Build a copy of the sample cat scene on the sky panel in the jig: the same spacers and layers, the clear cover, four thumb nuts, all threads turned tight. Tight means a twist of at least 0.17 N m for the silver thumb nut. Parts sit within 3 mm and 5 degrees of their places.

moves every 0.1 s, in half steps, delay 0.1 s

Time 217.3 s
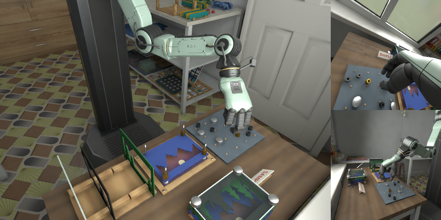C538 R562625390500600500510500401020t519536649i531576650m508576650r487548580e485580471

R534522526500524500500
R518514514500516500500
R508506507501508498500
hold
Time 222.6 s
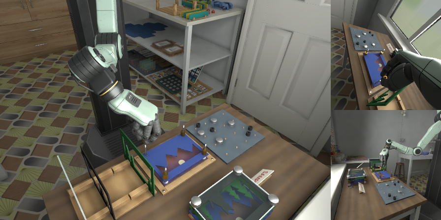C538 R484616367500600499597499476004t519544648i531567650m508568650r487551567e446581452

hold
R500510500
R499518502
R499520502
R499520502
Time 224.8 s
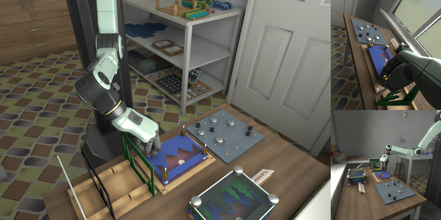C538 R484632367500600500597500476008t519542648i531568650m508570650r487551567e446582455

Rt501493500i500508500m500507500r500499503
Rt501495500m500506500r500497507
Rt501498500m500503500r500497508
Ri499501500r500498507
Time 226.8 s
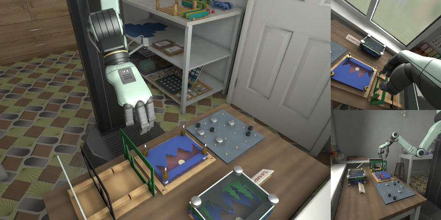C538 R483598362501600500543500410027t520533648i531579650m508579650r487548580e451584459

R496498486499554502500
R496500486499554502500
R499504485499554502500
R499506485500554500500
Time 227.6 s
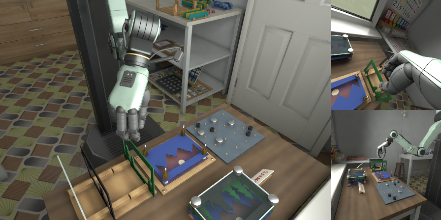C538 R481600355501600500461500408027t520533648i531579650m508579650r487548580e460582457

R499510485499552502500
R498510487500550500500
R497508489500542500500
R497504491499532502500
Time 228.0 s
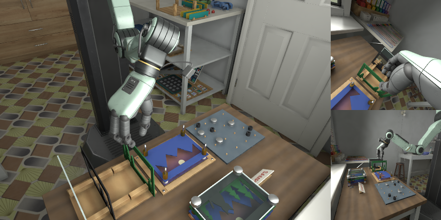C538 R481602352500600500428500430027t520533648i531579650m508579650r487548580e466576450

R498502493499520502500
R499500496502512501500
hold
R500500500500502500500
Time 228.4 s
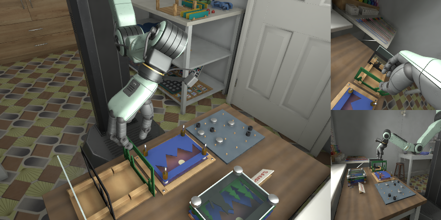C538 R480602350500600500419500441027t520533648i531579650m508579650r487548580e469573446

hold
hold
hold
R500510500
R500520500
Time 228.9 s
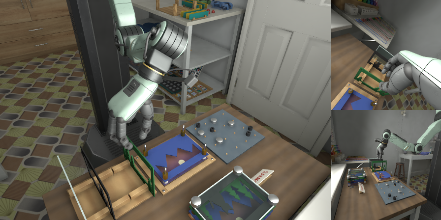C538 R480602350500600500419500442027t520533648i531579650m508579650r487548580e469573446

R500528500
R501534498
R498530499
R498522499
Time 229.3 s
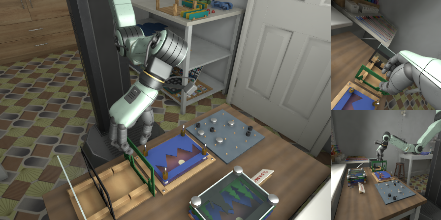C538 R480608350500600500419500442027t520533648i531579650m508579650r487548580e468574447

R500510500
hold
R500500500
Rt500503500i500495500m500497500
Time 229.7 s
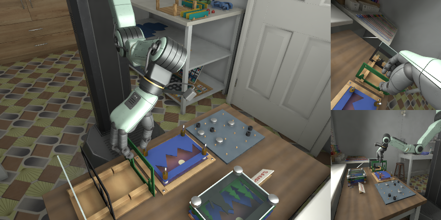C538 R480611350500600500419500442027t520533648i531579650m508579650r487548580e468574448

Rt500505500i500494500m500495500
Ri500494500m500495500
Rt500504500i500494500m500495500
Rt500504500i500494500m500495500
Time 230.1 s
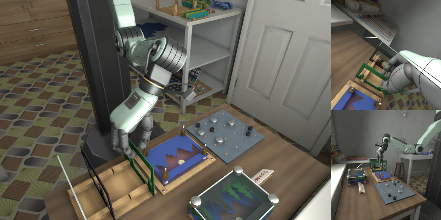C538 R480611350500600500419500442017t520538648i531573650m508574650r487548580e468574448

Ri500493499m500495500
Rt500504500i500493499m500495500
Rt500504500i500494500m500495500
Rt500504500m500495500
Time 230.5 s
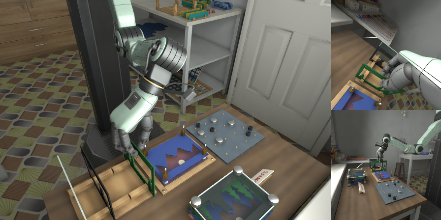C538 R480611350500600500419500442005t520542649i531564650m508568650r487548580e468574448

Rt500504500m500495500
Rt500504499i499497499m500498499
Rt501513496i498493497m499496497r500500497
Rt502521492i497489495m499492495r500500496
Rt502522491i497488495m499491495
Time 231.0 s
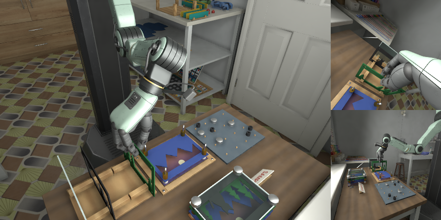C538 R480611350500600500419500442000t520545649i531563650m508564649r487548579e468574448

Rt503523491i497486494m499490495r500500497
Rt502522492r500500497
Rr500500497
Rr500501497
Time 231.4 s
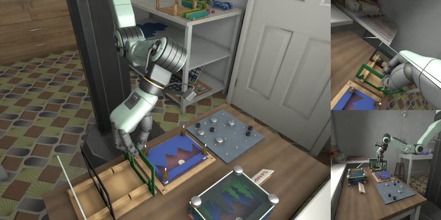C538 R480611350500600500419500442000t520546648i531562650m508563649r487548574e468574448

Ri496487495m500491496r500501497
hold
Rr500501497
hold
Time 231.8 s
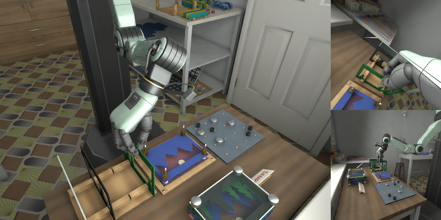C538 R480611350500600500419500442000t520546648i530562650m509563649r487549571e468574448

hold
Rt503522491i497486494r500502498
R500496500
R500490500
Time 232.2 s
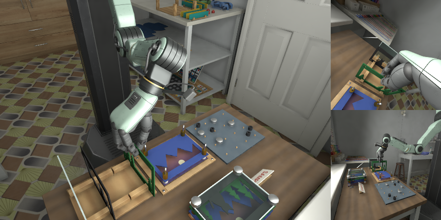C538 R480611350500600500419500442000t520546648i530562650m509563649r487551568e468574448

R500482500
R500472500
R502470501
R502478501
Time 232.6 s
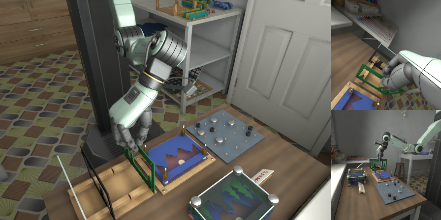C538 R480606350500600500419500442000t520546648i530562650m509563649r487552567e468574447

R499488502
hold
hold
hold
R500498500498498499500
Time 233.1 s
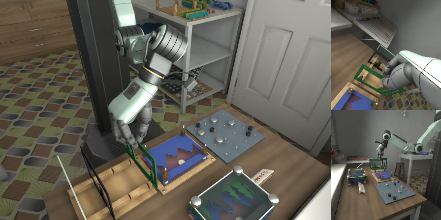C538 R480604350500600500419500442000t520546648i530562650m509563649r487552567e469573446

R502494501494494498500
R504492501488486498500
R504490501484478499500
R504486506477472499500
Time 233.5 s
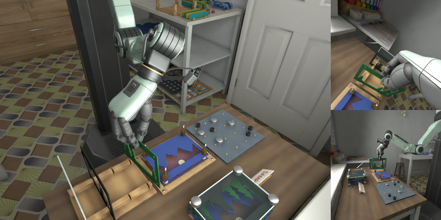C538 R481603350501600494424497436000t520546648i530562650m509563649r487552567e467575449

R504486508473468499500
R506490508470466501500
R508494509470464503500
R509498511469464505500
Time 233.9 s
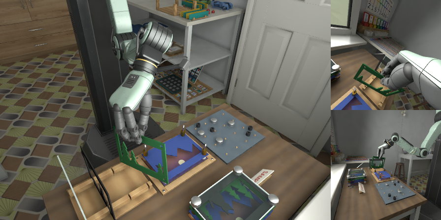C538 R482600351504597474442481421000t520546648i530562650m509563649r487552567e462584462

R509500511469466505500
R511504510469466505500
R513508511467466504500
R513512513467468504500
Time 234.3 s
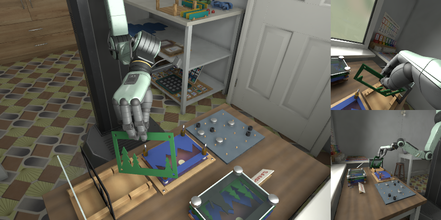C538 R485600352510589455466460415000t520546648i530562650m509563649r487552567e454591477

R514514515467468506500
R516518516465470505500
R515520518465472503500
R515518520466472501500
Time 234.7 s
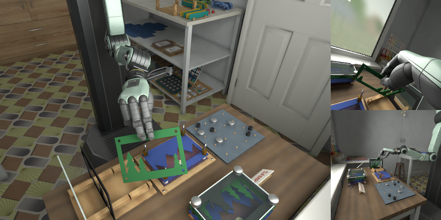C538 R488602355519575437487438422000t520546648i530562650m509563649r487552567e447594492

R512518521466472501500
R511520523466476500500
R511518523468480500500
R513518525470480501500
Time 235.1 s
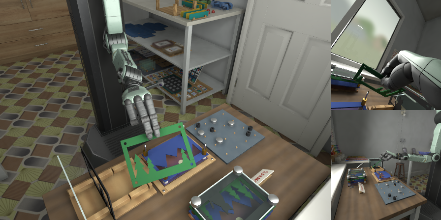C538 R492605359531558425502420439000t520546648i530562650m509563649r487552567e443595500

R512520529469480498500
R510522533467480498500
R510522535465480497500
R510524535466480495500
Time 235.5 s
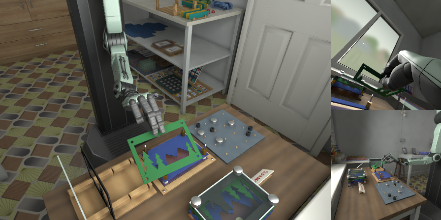C538 R495609366543538418510408462000t520546648i530562650m509563649r487552567e443595503

R510528535468482494500
R510530535471484493500
R508532534473486491500
R505534531477490488500
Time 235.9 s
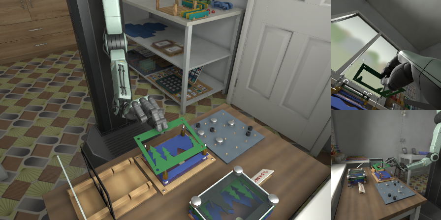C538 R497614374554516418508401486000t520546648i530562650m509563649r487552567e444595498

R501532528481492487500
R502526520488494492500
R503518511493496496500
R503508505
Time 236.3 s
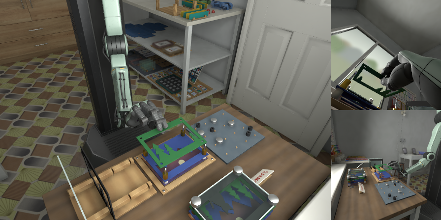C538 R497619380559501419501400500000t520546648i530562650m509563649r487552567e446593487

R503502499501500498500
hold
hold
hold
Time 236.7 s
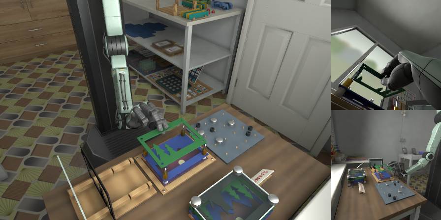C538 R497620380559500419500400500000t520546648i530562650m509563649r487552567e446593485

R502506501
R504512501
R502518501
R501518498
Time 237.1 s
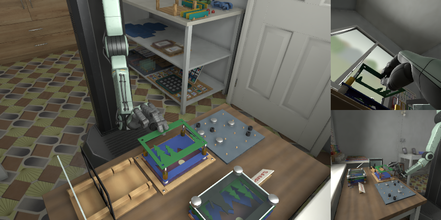C538 R498622380559500419500400500000t520546648i530562650m509563649r487552567e447593484

R501516498
R500514500t502517494i498490496m499494497
R500506500t501506498i499496499m499498499
Rt500499500i499500500m500501500
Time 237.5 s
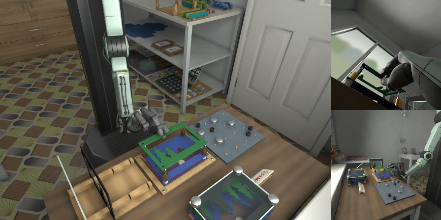C538 R498625380559500419499400500000t520546648i531562650m509563649r487552567e448591478

R500498500i499500500
R500498500i500501500m500501500
R500498500t500500499m500501500
R499498502t500498500i500503500m500503500
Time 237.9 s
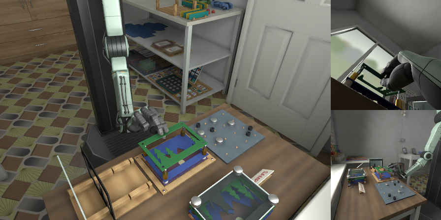C538 R498625380559500419500400500001t520543649i530564651m509564650r487552567e448591479

R492500512t500493500i500507498m500508500r500498504
R485500520i500510499r500497507
R481500525t500496500i500507500r500497508
R484498524t499500500r500499507
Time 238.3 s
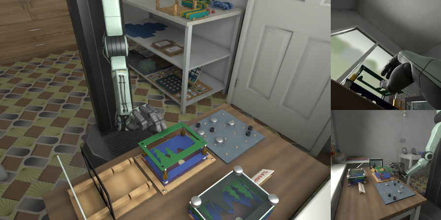C538 R496625383559500419500400500015t520537648i530572649m509572650r487549572e447592483

R489498513t500502500r500499505
R496500505r500500504
Rt500502500
hold
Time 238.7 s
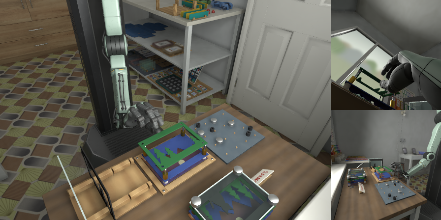C538 R494625386559500419500400500015t519539648i530573650m509572650r487548579e445593487

Rt500498500i500502500m499503500
R501494503497504501500
R500486506497508501500
R499474510497518501500m500501500
R503464511497526503500
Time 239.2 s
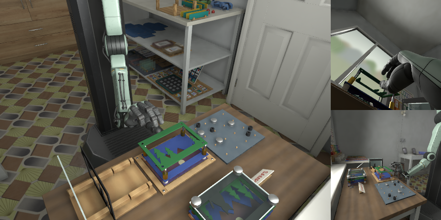C538 R494623386556500417500400501018t519537648i530575650m508575650r487549580e445594490

R511464504501526511500
R518466495507526517500
R525470489510522522500
R533476483513516530500
